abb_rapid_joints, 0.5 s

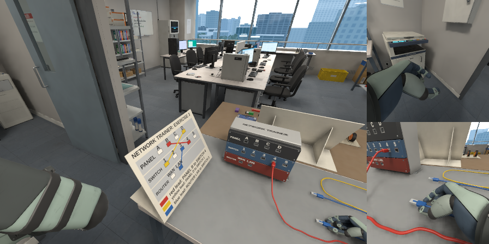R joints 122 119 49 76 31 -31 -66, 343 -599 891, 47 61 -63, 79 -61 1, 5, tips 13 27 104, 13 52 105, 5 37 62, -8 34 55. L joints 150 -7 18 130 68 -16 142, 422 351 1105, 63 48 -61, 60 -80 -1, 19, tips 13 -17 104, 13 -61 105, 6 -37 62, -8 -34 56. Torso joints 759. Base. Camera 141 -18 1516, 84 -15 -52, -17 -99 0
T_ROB_R: MoveAbsJ [122.2,119.1,48.9,76.2,30.8,-31.3,-65.5], vmax, fine, tool0;
T_ROB_R: g_MoveTo 4.6;
T_ROB_R: Set_thumb [13.1,26.9,103.8];
T_ROB_R: Set_index [13.2,51.7,104.9];
T_ROB_R: Set_middle [5.1,36.6,61.6];
T_ROB_R: Set_ring [-8.4,34.0,55.1];
T_ROB_L: MoveAbsJ [149.9,-6.5,17.6,130.2,67.8,-15.7,141.6], vmax, fine, tool0;
T_ROB_L: g_MoveTo 19.1;
T_ROB_L: Set_thumb [12.6,-17.3,104.4];
T_ROB_L: Set_index [12.6,-61.3,105.2];
T_ROB_L: Set_middle [5.6,-36.8,61.9];
T_ROB_L: Set_ring [-8.2,-34.0,55.8];
Set_torso [759.2];
Set_base [0.0,0.0,0.0];

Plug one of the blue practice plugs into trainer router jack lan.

T_ROB_R: MoveAbsJ [119.3,119.3,54.7,79.8,33.1,-28.9,-63.3], vmax, fine, tool0;
T_ROB_R: g_MoveTo 0.0;
T_ROB_R: Set_thumb [14.1,43.9,97.8];
T_ROB_R: Set_index [16.3,34.0,98.7];
T_ROB_R: Set_middle [5.1,36.4,56.9];
T_ROB_R: Set_ring [-8.4,34.1,51.2];
T_ROB_L: MoveAbsJ [149.9,-6.5,17.5,130.2,67.8,-15.7,141.6], vmax, fine, tool0;
T_ROB_L: g_MoveTo 19.5;
T_ROB_L: Set_thumb [12.7,-17.2,104.2];
T_ROB_L: Set_index [12.5,-61.5,105.2];
T_ROB_L: Set_middle [5.5,-37.0,61.9];
T_ROB_L: Set_ring [-8.3,-34.0,56.4];
Set_base [-0.1,-0.1,0.0];
